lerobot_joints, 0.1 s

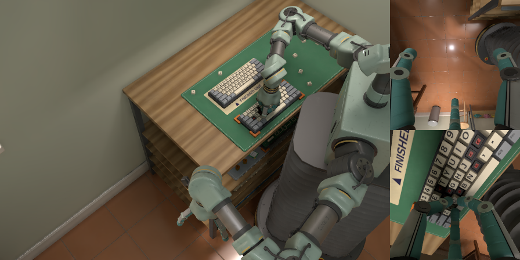R joints 77 39 -91 134 -140 110 89, 342 -143 54, 0 0 -100, -87 48 0, 13, tips 0 -13 146, 11 6 147, -16 9 147. L joints 120 74 -105 108 -122 126 -100, 402 434 245, 0 0 -100, 0 -100 0, 142, tips 0 82 147, 71 -41 147, -71 -41 147. Torso joints 344. Base. Camera 257 825 1386, 21 -50 -84, -94 -34 -4
{"right_j1.pos": 76.9, "right_j2.pos": 39.2, "right_j3.pos": -91.5, "right_j4.pos": 134.3, "right_j5.pos": -139.7, "right_j6.pos": 109.6, "right_j7.pos": 88.9, "right_grip.pos": 9, "right_thumb_x.pos": 0.0, "right_thumb_y.pos": -13.2, "right_thumb_z.pos": 146.3, "right_index_x.pos": 10.9, "right_index_y.pos": 6.4, "right_index_z.pos": 146.6, "right_middle_x.pos": -15.6, "right_middle_y.pos": 9.1, "right_middle_z.pos": 146.5, "left_j1.pos": 119.7, "left_j2.pos": 73.9, "left_j3.pos": -104.8, "left_j4.pos": 107.6, "left_j5.pos": -122.2, "left_j6.pos": 125.5, "left_j7.pos": -100.3, "left_grip.pos": 100, "left_thumb_x.pos": 0.0, "left_thumb_y.pos": 82.0, "left_thumb_z.pos": 146.6, "left_index_x.pos": 71.1, "left_index_y.pos": -41.0, "left_index_z.pos": 146.5, "left_middle_x.pos": -71.1, "left_middle_y.pos": -41.0, "left_middle_z.pos": 146.5, "t1.pos": 343.5, "forward.pos": 0.0, "left.pos": 0.0, "turn_left.pos": 0.0}

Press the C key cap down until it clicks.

{"right_j1.pos": 76.9, "right_j2.pos": 39.1, "right_j3.pos": -91.4, "right_j4.pos": 134.3, "right_j5.pos": -139.7, "right_j6.pos": 109.7, "right_j7.pos": 88.9, "right_grip.pos": 4, "right_thumb_x.pos": 0.0, "right_thumb_y.pos": -9.1, "right_thumb_z.pos": 146.3, "right_index_x.pos": 6.9, "right_index_y.pos": 3.9, "right_index_z.pos": 146.6, "right_middle_x.pos": -11.6, "right_middle_y.pos": 6.6, "right_middle_z.pos": 146.6, "left_j1.pos": 119.7, "left_j2.pos": 73.9, "left_j3.pos": -104.8, "left_j4.pos": 107.6, "left_j5.pos": -122.2, "left_j6.pos": 125.5, "left_j7.pos": -100.3, "left_grip.pos": 100, "left_thumb_x.pos": 0.0, "left_thumb_y.pos": 82.0, "left_thumb_z.pos": 146.6, "left_index_x.pos": 71.1, "left_index_y.pos": -41.0, "left_index_z.pos": 146.5, "left_middle_x.pos": -71.1, "left_middle_y.pos": -41.0, "left_middle_z.pos": 146.5, "t1.pos": 343.5, "forward.pos": -0.1, "left.pos": 0.0, "turn_left.pos": 0.0}
